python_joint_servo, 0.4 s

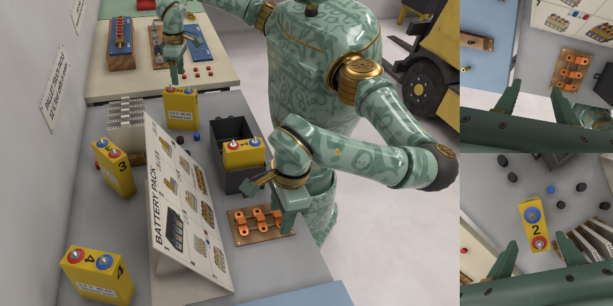R joints 122 43 -99 110 -109 108 -118, 467 -182 219, 1 0 -100, 52 85 1, 64. L joints 91 79 -62 103 144 -137 -115, 438 462 217, 1 0 -100, -17 -98 0, 51. Torso joints 259. Base. Camera 700 792 772, -30 -67 -68, -92 40 1
right.servo_j([2.130, 0.752, -1.735, 1.925, -1.904, 1.892, -2.052])
right.gripper.move(0.064)
left.servo_j([1.582, 1.386, -1.080, 1.793, 2.513, -2.392, -2.006])
left.gripper.move(0.051)
torso.move(0.259)
base.move(0.000, 0.000, 0.000)

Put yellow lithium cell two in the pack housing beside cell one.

right.servo_j([2.107, 0.759, -1.741, 1.937, -1.917, 1.869, -2.037])
left.servo_j([1.584, 1.382, -1.081, 1.790, 2.514, -2.396, -2.003])
